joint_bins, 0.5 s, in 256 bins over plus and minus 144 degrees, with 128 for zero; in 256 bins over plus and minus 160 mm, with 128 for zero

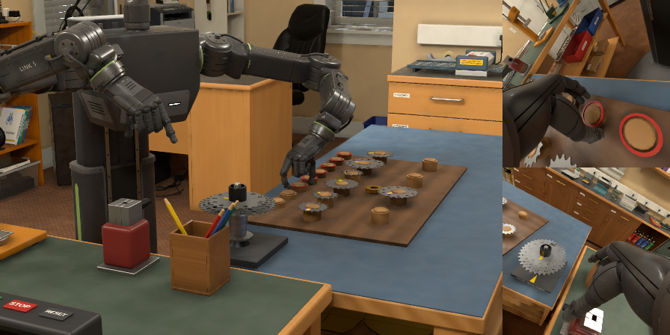R joints 91 62 -71 86 102 -71 7, 573 -284 247, -11 27 -96, 92 39 0, 60, tips 12 -11 103, 13 88 104, 5 36 62, -8 33 55, -18 33 50. L joints 62 67 -75 109 111 -67 -69, 408 221 29, 0 1 -100, 19 98 1, 52, tips 13 -7 105, 20 -72 105, 5 -72 105, -8 -33 56, -18 -33 50. Torso joints 708. Base. Camera 1770 -1002 557, -76 60 -26, 62 78 -1

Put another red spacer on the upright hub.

128 128 128 128 128 128 128 190 128 128 128 128 128 128 128 128 128 128 128 128 128 128 128 128 128 128 128 128 128 128 130 128 124 128 128 136 129 128 132 128 128 128 128 128 128 128 128 128 128 128
